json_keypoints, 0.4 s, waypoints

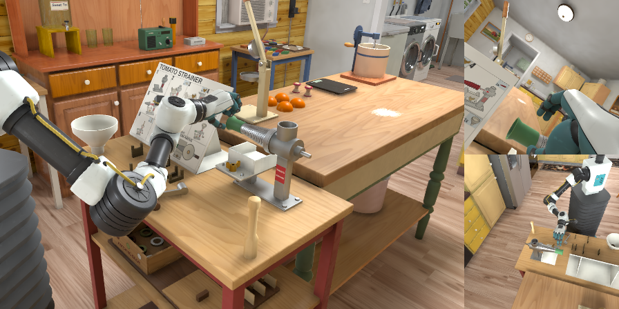R 519 -501 211, 64 -31 -70, 60 -37 71, 49, tips 15 15 124, 23 79 125, 7 79 125, -10 40 66, -22 39 60. Base. Camera -541 -809 620, 87 24 -43, 29 -96 4
{"arm": {"points": [441.7, -463.4, 295.2, 497.9, -487.8, 186.5, 539.1, -513.2, 235.1], "thumb": [15.1, 15.1, 123.7], "index": [23.4, 78.7, 124.9], "middle": [6.6, 78.7, 125.0], "ring": [-9.8, 40.0, 66.0], "little": [-21.6, 38.6, 59.9]}, "base": [0.0, 0.0, 0.000]}

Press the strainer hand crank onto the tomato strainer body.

{"arm": {"points": [440.8, -462.6, 297.4, 497.2, -486.2, 188.6, 538.7, -511.0, 237.0], "thumb": [15.2, 14.8, 123.7], "index": [23.4, 79.5, 124.8], "middle": [6.6, 79.2, 125.0], "ring": [-9.9, 39.9, 66.0], "little": [-21.9, 39.7, 58.5]}, "base": [27.8, 46.0, -0.002]}
